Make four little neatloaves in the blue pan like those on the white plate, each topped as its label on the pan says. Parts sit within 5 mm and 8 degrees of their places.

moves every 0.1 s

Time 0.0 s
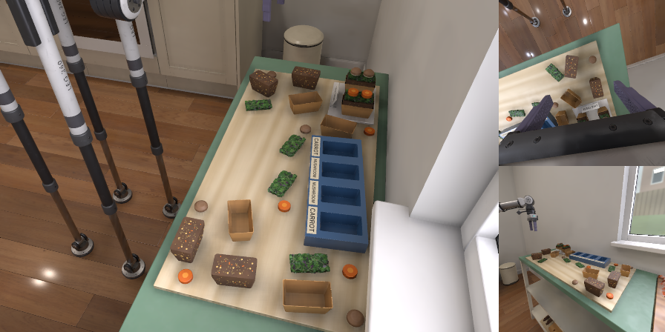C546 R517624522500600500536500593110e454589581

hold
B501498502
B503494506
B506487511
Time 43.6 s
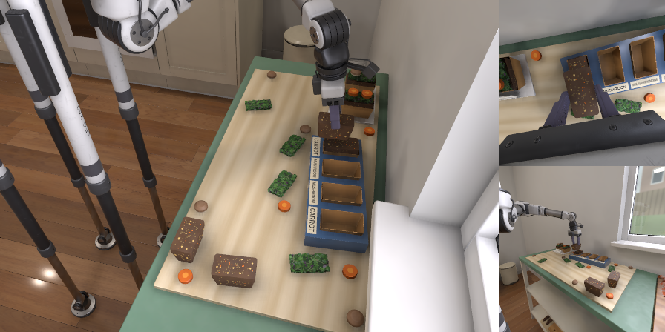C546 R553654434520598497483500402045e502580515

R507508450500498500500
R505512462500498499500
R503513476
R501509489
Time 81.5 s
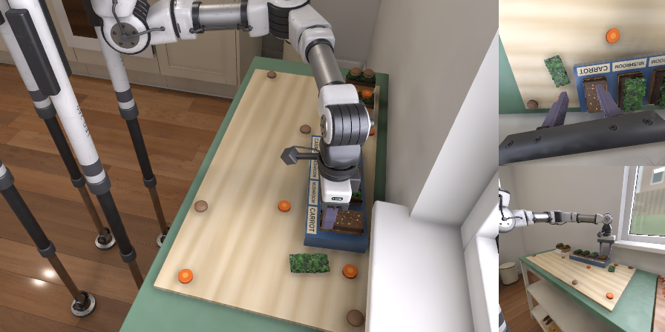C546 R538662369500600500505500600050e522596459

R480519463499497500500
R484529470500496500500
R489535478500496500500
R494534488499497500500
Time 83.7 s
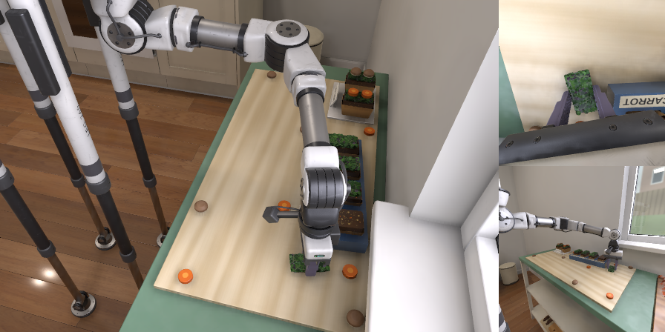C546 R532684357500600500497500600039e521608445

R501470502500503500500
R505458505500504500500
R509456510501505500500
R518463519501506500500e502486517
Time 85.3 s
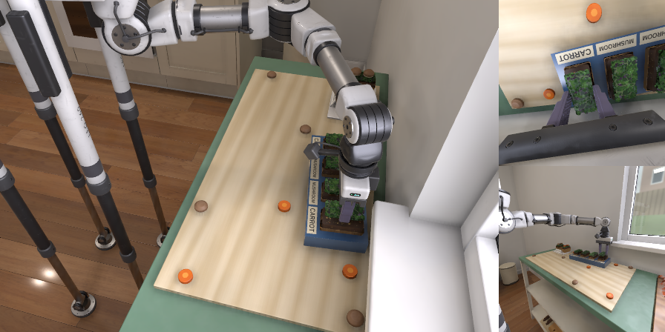C546 R550666377500600500515500599039e522599462

R500509500
R501510500
R501508500500500500511
R500505500
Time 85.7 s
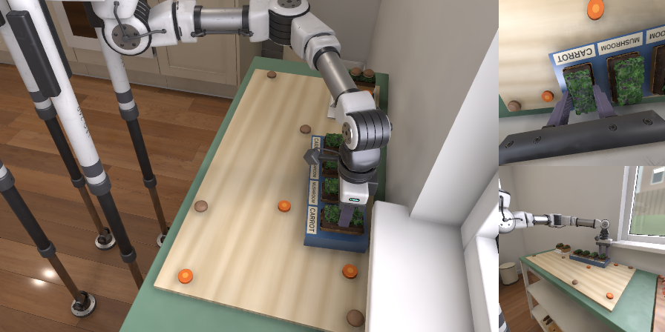C546 R550669377500600500515500599039e522601462

R500503500
hold
hold
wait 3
R496488502
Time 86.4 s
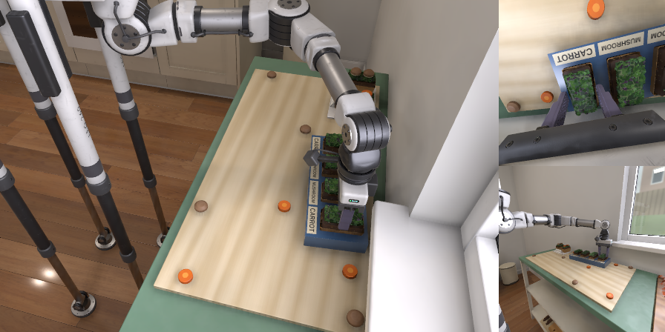C546 R550670377500600500515500599050e522602462

R490478506500501500493
R475482516500502500500
R460494525500503500500
R454503529500503500500
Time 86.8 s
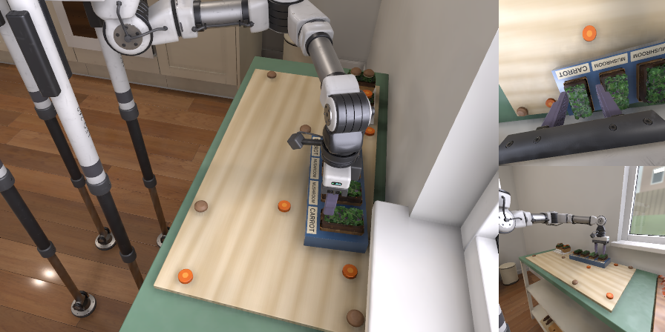C546 R543663382500600500517500599050e522597471

R454509529501504501500
R460523525501504501500
R468534520500504501500
R480536512500503501500
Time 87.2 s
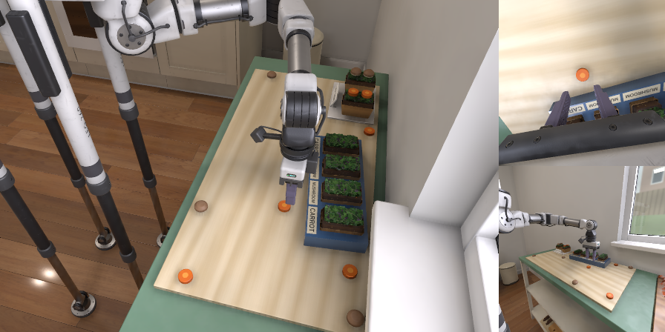C546 R523672394501600500523500597043e520600483

R492529505500502501500
R498516501
R500505500
hold
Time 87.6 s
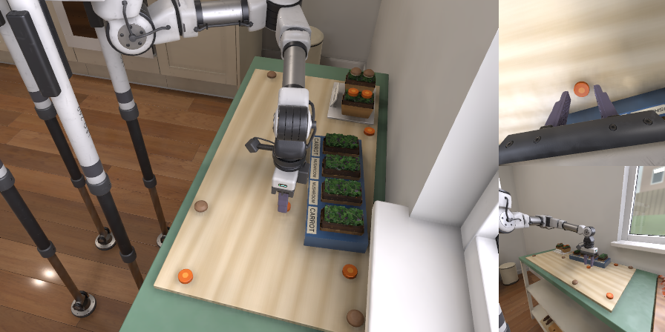C546 R521680395500600500525500597043e520604483

hold
R499505500501500500497
R499509500
R500509500
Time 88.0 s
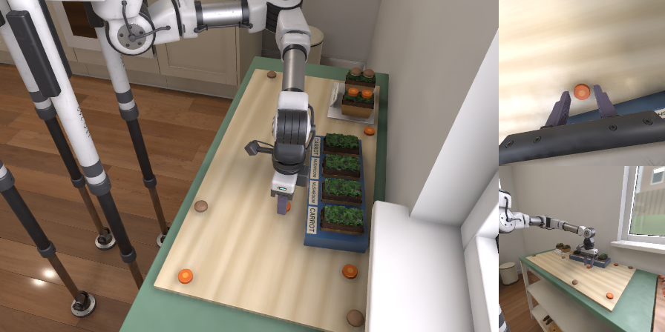C546 R521682395500600501525500597040e520605483

R500506500500500499496
R500504500
R500502499500500500497
hold
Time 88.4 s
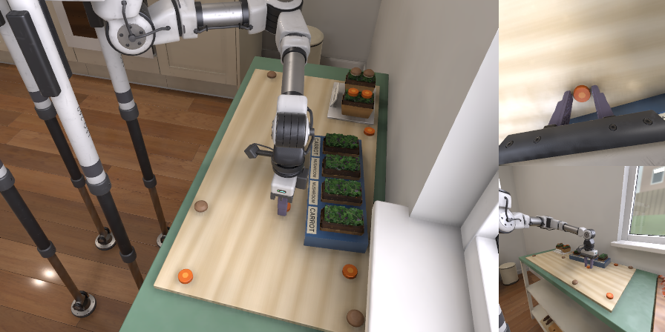C546 R521684395500600501525499597035e520605482

R500500500500500500497
hold
R500500500500500500497
hold
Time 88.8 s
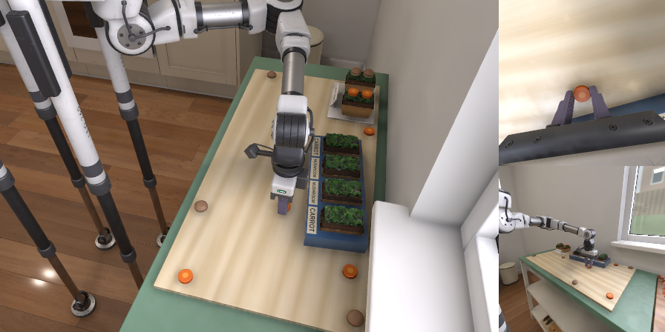C546 R521684395500600501525499597029e520605482

R500500500500500500497
hold
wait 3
R501484501e500495504
R502468503500499500500
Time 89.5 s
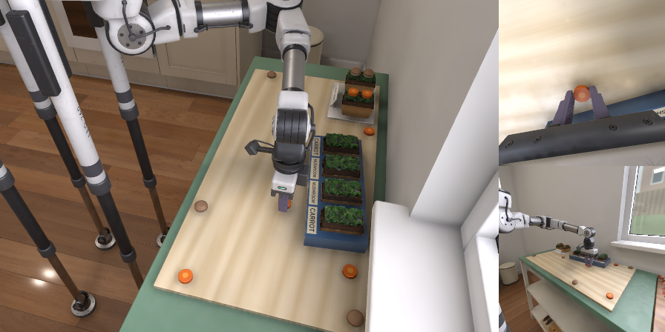C546 R521679395500600500525499597028e520605483

R506457508
R511455514500498500500
R519459523500497500500
R525468532500498501500
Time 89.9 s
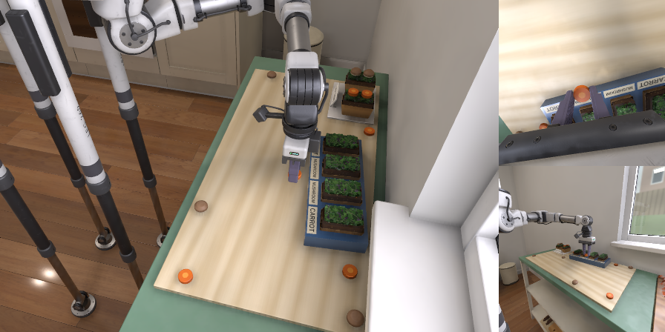C546 R527661403500600500521500598028e518595490

R530479537500498501500
R533489540500498500500
R534496541500498500500
R534500542500498500500
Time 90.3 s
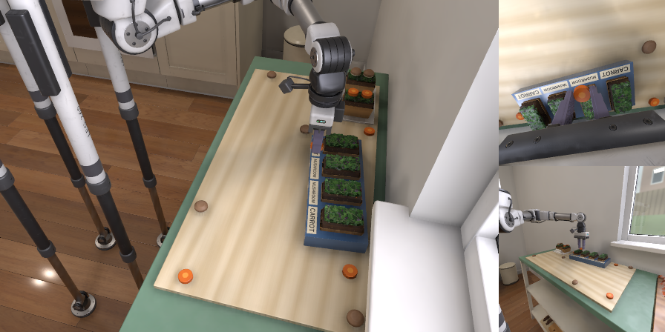C546 R539657418500600500519500598028e512593504

R534504542500497500500
R532507540
R525511531500498500500
R516513520
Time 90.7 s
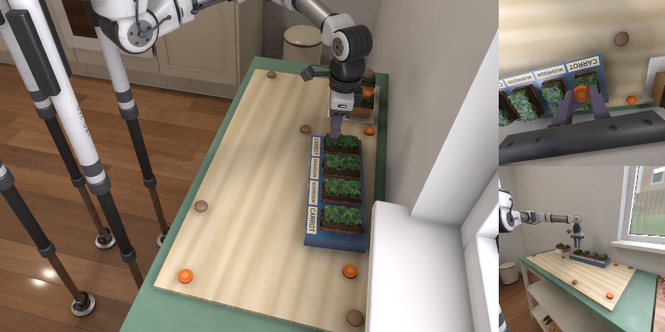C546 R553661436499600499515501599028e507595512

R508509509
hold
R500500500
hold
R500501500
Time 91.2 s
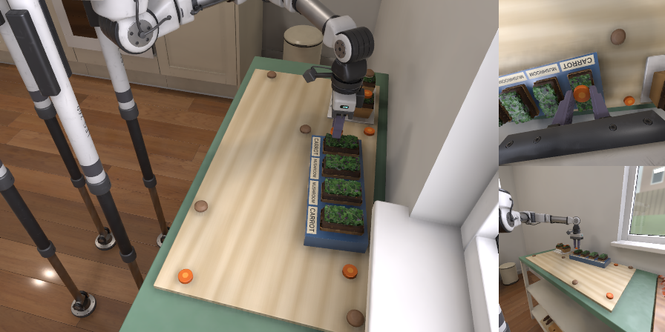C546 R554662437500600500515500599028e507596513

R499505500
R499509500501499499500
R499509500
R499507500500500500512
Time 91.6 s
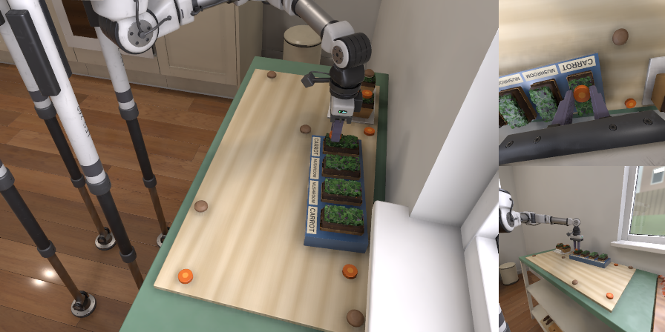C546 R554665437500600500514499599028e507597513

R500505500
R500503500
hold
R500500500
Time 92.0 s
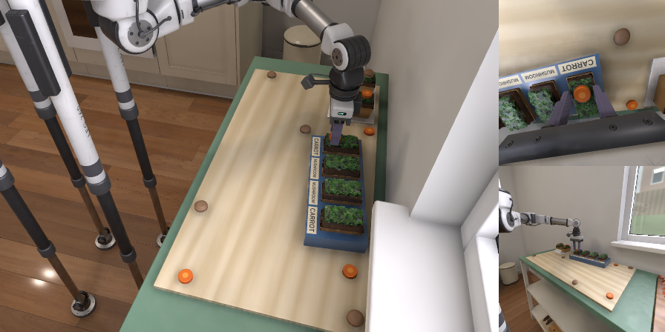C546 R554667437500600500515500599040e507598513

hold
hold
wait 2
R501486500500499499500
R503474503500497498503
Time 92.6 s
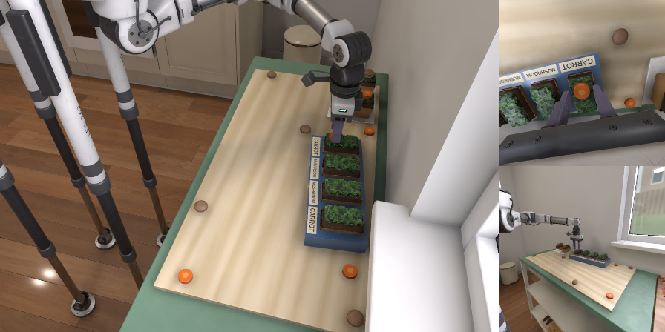C546 R555663437501600500514500599040e507597513

R514476516499493493500
R526487529499488489500
R533498536500485487500e485501520
R534508535500485486500
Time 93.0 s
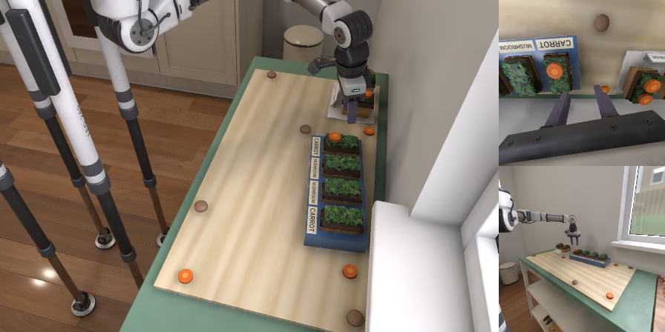C546 R566658450517598501495500600043e502594519

R533519530501485485500
R532527525502485485500
R530534520503485486500
R527536516503486487500
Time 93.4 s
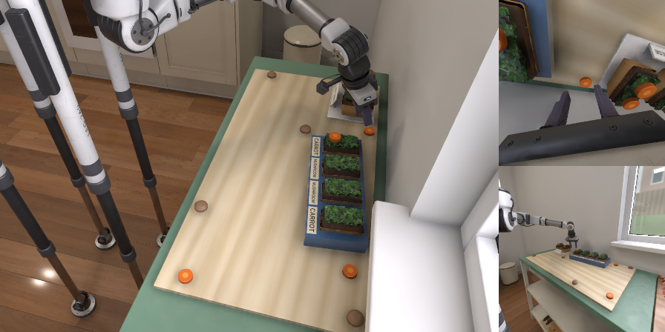C546 R577669459534594509476500597043e500599522

R521531510503488489500
R514523506503491492500
R507512503502496495500
hold
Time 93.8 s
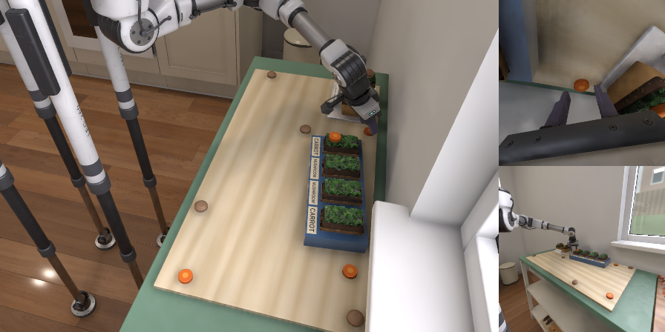C546 R584679463544588517463500593043e503604519

R500500500
hold
R500501500500500500497
R502505501
R504509502500499501500
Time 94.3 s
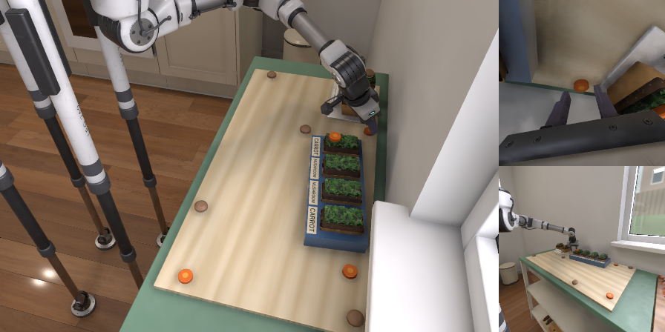C546 R584680463544588517463500593040e503604519

R504509501500500501497
R503507500500500500500
R502504501500500500497
hold
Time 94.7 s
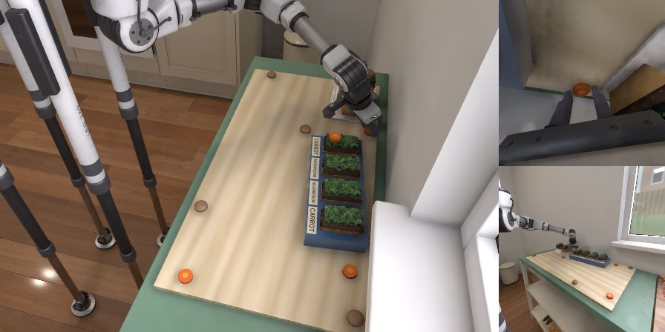C546 R586683463543588518463500593034e503606518

R500501500500500500497
hold
R500500500500500500497
hold
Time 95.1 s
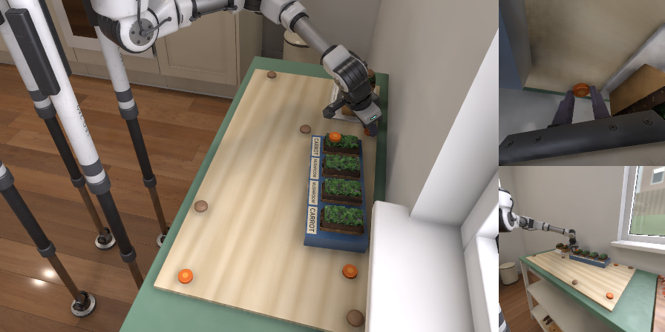C546 R586683463543588518463500593029e503606518

R500500500500500500497
hold
hold
R500500500500500500496
R500500500500500500509
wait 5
R493486497500504500500
R485471493500508500500
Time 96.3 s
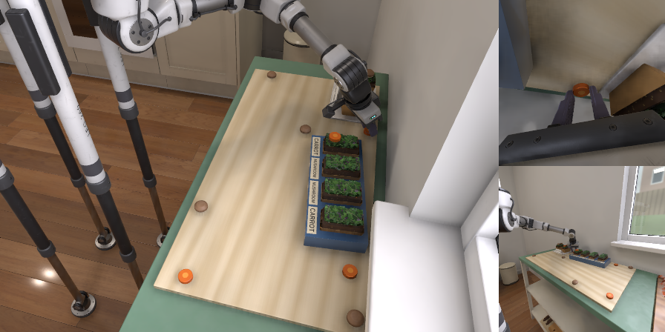C546 R585681463544588517465500594028e503605519

R479460488500512500500e487480515
R476457483500516500500
R475458477500518500500
R474463470500518500500
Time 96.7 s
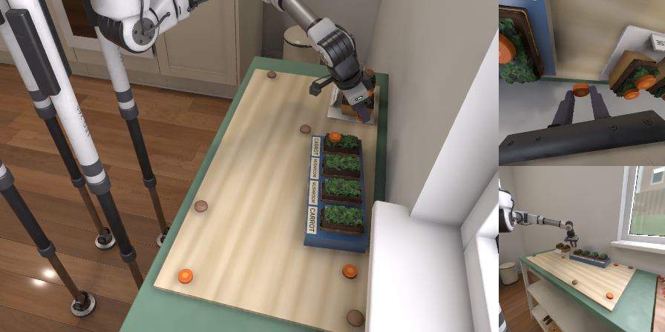C546 R575663456547588507486500599028e497595524

R475478460500517500500
R478493455500517500500
R484506462499514500500
R491512476499510500500
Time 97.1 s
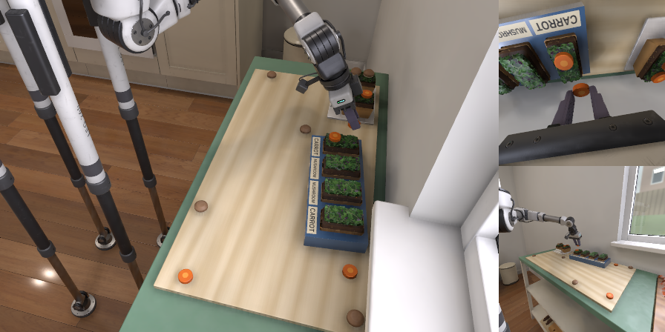C546 R566658439547588495510500599028e500591521

R496510489
R499504497500502500500
hold
hold
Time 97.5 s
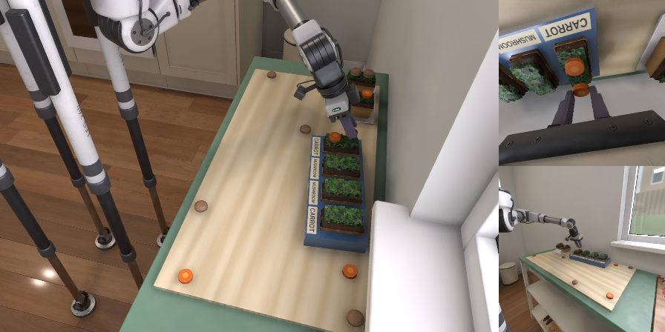C546 R564661436547588492515500599028e500593521

R500505500500499501500
R501510500
R501510500
R500507500500500500512
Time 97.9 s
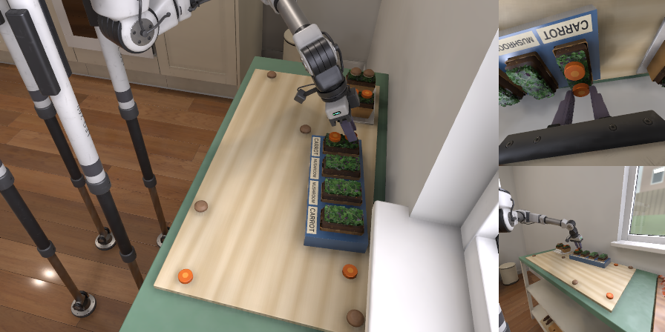C546 R565663436546588493514500599028e501595520

R500504500
R500503500
hold
hold
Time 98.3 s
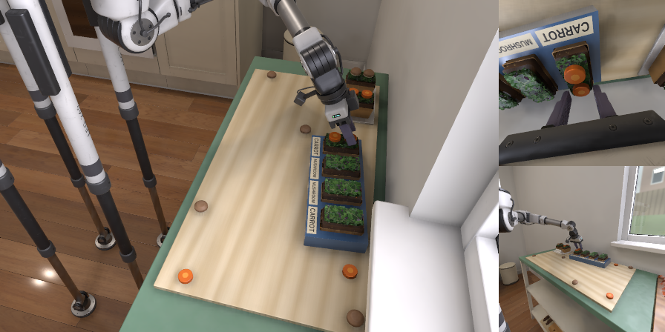C546 R565665436546588493514500599040e501595520

hold
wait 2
R499488501
R496478505501499502505e495488504
R485483518501498507500e488489511
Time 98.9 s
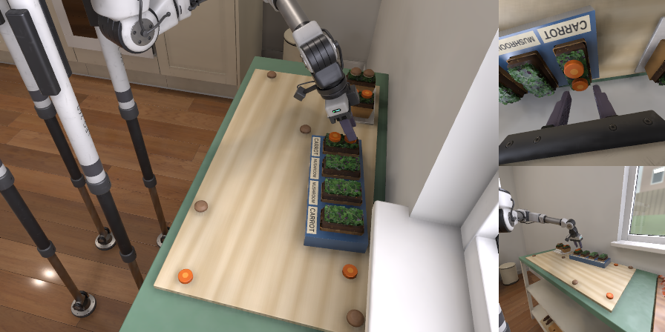C546 R564660437545589493514500599040e500593521

R474495531502497511500e481493519
R469502538502497513500
R468506538502497514500
R469511537502497515500
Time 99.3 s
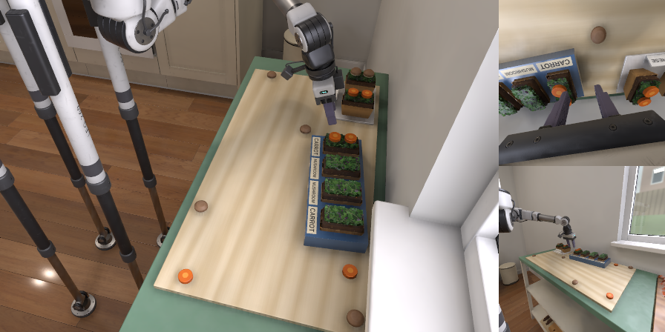C546 R552660451529596497510500600045e491590530

R472518534501497515500
R476529528501497515500
R482536521501497514500
R489533512501498511500
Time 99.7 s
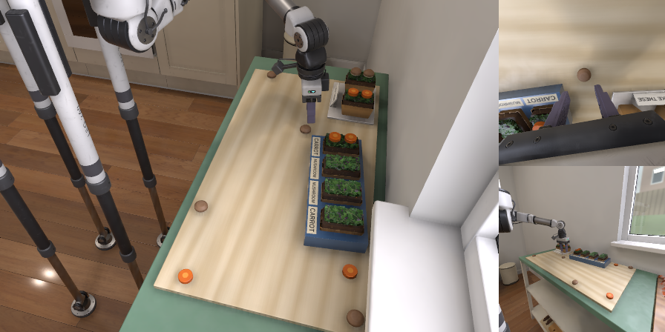C546 R541671463508600499506500600045e485594535

R494525505501498508500
R498514502501499504500
hold
hold
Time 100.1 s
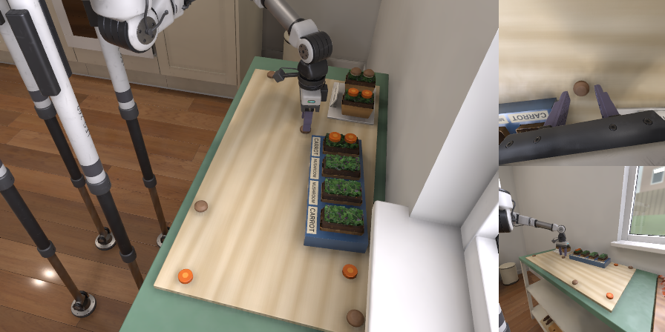C546 R540678465500600500504500600045e487598534

hold
R500506499500500500497
R500512499499500501496
R500512499
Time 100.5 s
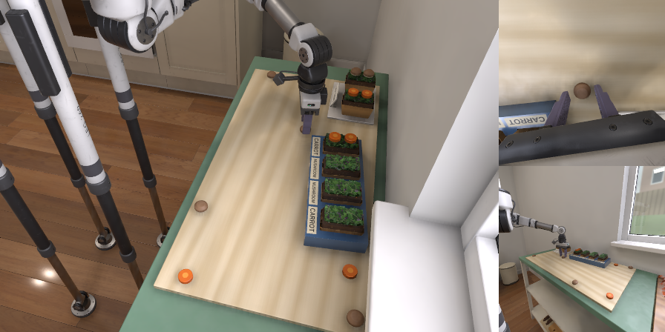C546 R539682464499600500504500600041e487599534

R501508500500500500500
R501505500500500499497
R500504500
R500502500500500500497
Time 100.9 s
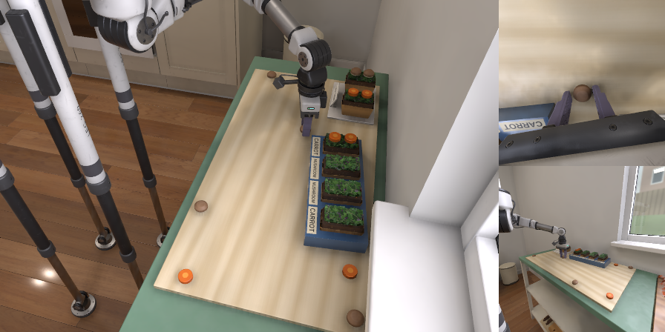C546 R540684464500600500504500600035e488601534

hold
R500500500500500500497
hold
R500500500500500500497
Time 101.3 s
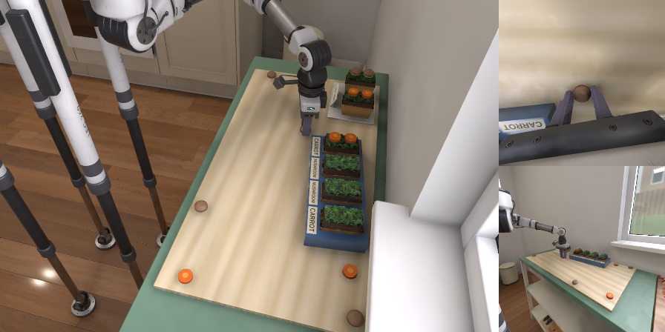C546 R540684464500600500504500600031e488601534

hold
hold
hold
hold
R500485499
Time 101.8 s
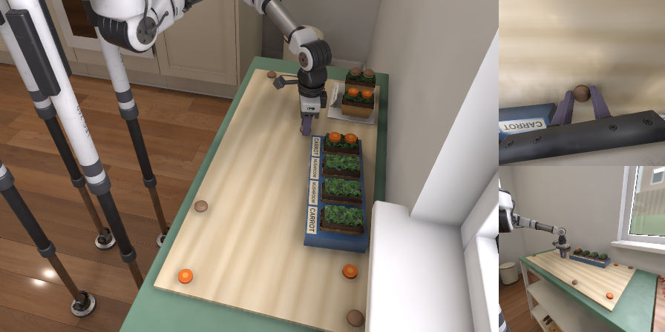C546 R540683464500600500504500600030e488601534

R500470498500501500500
R501459493500502500500
R503456485500502500500
R506460475501502500500
